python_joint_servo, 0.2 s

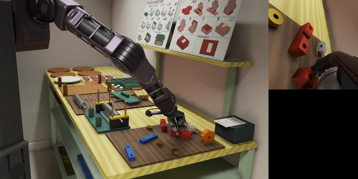R joints 3 66 -40 70 31 -11 17, 394 -514 31, 7 -37 -93, 98 20 0, 18, tips 12 23 105, 20 53 106, 6 54 105, -8 34 54, -18 33 49. Torso joints 871. Base. Camera -577 -860 486, 83 49 -26, 51 -86 3
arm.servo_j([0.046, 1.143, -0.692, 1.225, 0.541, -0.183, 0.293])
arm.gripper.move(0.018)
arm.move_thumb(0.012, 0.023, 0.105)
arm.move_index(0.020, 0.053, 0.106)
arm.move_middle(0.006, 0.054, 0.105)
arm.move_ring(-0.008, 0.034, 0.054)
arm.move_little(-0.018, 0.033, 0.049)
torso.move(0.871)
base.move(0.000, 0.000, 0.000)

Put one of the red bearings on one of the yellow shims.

arm.servo_j([0.020, 1.165, -0.663, 1.267, 0.533, -0.205, 0.309])
arm.gripper.move(0.003)
arm.move_thumb(0.014, 0.041, 0.099)
arm.move_index(0.018, 0.043, 0.103)
arm.move_middle(0.005, 0.046, 0.102)
arm.move_ring(-0.008, 0.034, 0.052)
arm.move_little(-0.017, 0.034, 0.047)
